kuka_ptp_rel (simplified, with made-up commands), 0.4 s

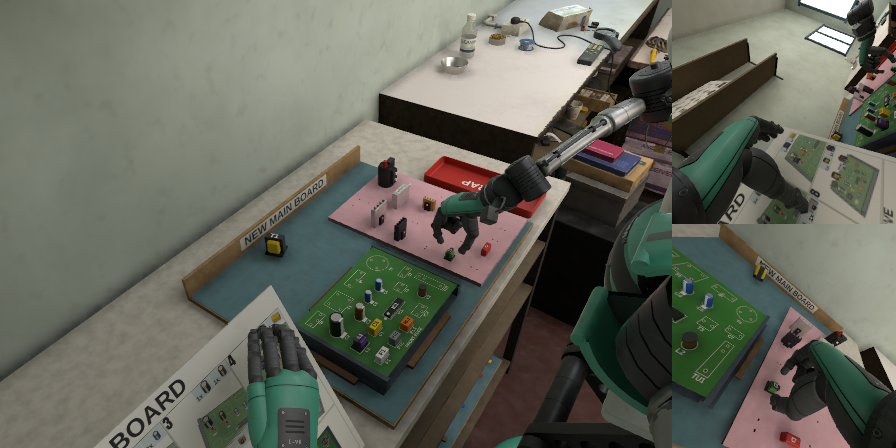R joints 63 63 -89 132 20 -69 83, 409 -159 63, 4 1 -100, 100 -1 4, 19, tips 15 23 124, 16 71 125, 6 44 74, -10 40 66, -21 39 60. L joints 107 119 -123 117 2 41 42, 396 362 220, 74 -33 -59, -27 65 -71, 96, tips 15 12 123, 21 -106 124, 4 -106 125, -13 -107 122, -28 -104 102. Torso joints 275. Base. Camera 106 604 765, 48 -61 -63, -80 -60 -3

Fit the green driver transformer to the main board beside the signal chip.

R: PTP_REL {A1 -1.96, A2 -1.59, A3 -1.00, A4 -2.13, A5 -3.06, A6 0.42, A7 0.86}
R: GRIP(9.0)
R: SET_thumb({thumb_x 0.6, thumb_y 9.1, thumb_z -1.2})
R: SET_index({index_x 0.3, index_y -9.1, index_z -1.1})
R: SET_middle({middle_x 0.1, middle_y 0.0, middle_z -1.5})
R: SET_ring({ring_x 0.6, ring_y -0.2, ring_z -1.0})
R: SET_little({little_x 0.0, little_y 0.6, little_z -1.0})
